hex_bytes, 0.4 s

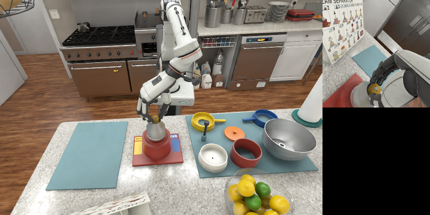R -37 505 542, -1 100 -1, -96 -1 -29, 23, tips 17 45 176, 33 86 176, 10 93 178, -14 61 80, -31 59 72. Base. Camera 1653, -2 64 77, 100 3 0

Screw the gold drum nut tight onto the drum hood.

7FE8057FF7FB7F6B45EF181E8027F98008008007FD7F27F6800800800800800800800800800
